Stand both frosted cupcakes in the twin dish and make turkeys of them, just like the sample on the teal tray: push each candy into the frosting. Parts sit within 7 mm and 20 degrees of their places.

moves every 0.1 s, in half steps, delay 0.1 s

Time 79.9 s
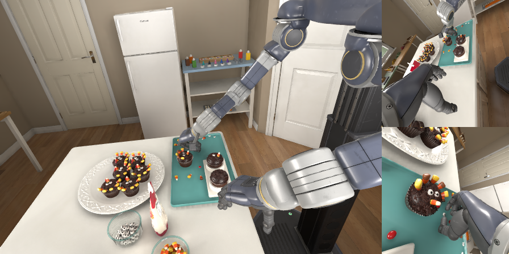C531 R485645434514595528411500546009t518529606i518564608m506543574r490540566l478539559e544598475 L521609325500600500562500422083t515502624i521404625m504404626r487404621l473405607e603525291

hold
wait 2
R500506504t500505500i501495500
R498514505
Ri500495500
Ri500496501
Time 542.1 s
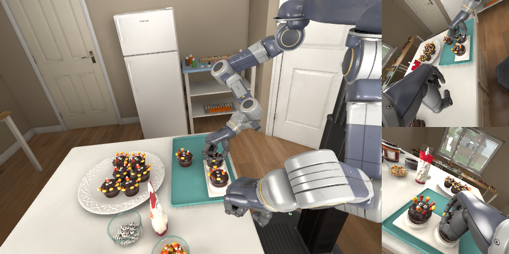C531 R506630396475592469405470487002t518534607i518557608m507544569r490541561l479540555e530577491 L521610324500600500562500422009t518470606i518435608m507457574r490460566l478461559e585606330

hold
hold
hold
hold
hold
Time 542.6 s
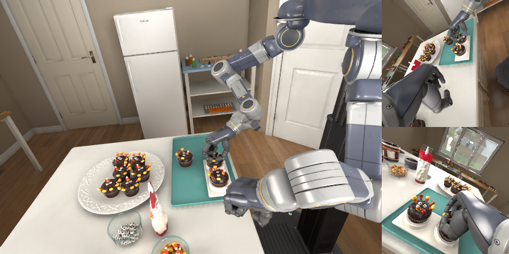C531 R506630396475592469405470487002t518534607i518557608m507544569r490541561l479540555e530578492 L521610324500600500562500422009t518470606i518435608m507457574r490460566l478461559e585606330

R502500504
hold
hold
R503500501
hold
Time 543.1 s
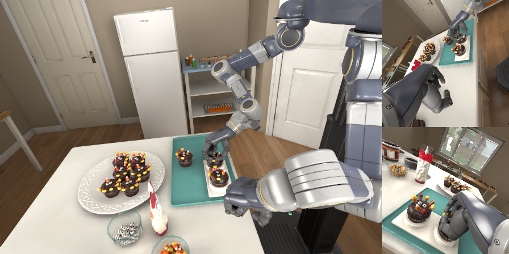C531 R506630396475592469405470487002t518534607i518557608m507544569r490541561l479540555e530578492 L521610324500600500562500422009t518470606i518435608m507457574r490460566l478461559e585606330

hold
hold
hold
R501498502
hold
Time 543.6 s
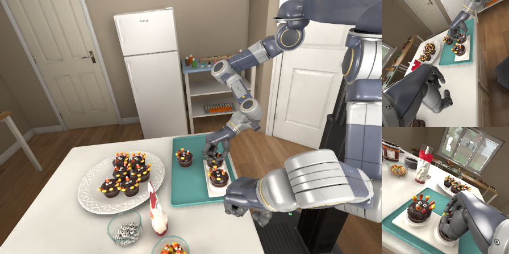C531 R506630396475592469405470487001t518534607i518557608m507544569r490541561l479540555e530578492 L521610324500600500562500422009t518470606i518435608m507457574r490460566l478461559e585606330

R502496499
hold
hold
hold
hold
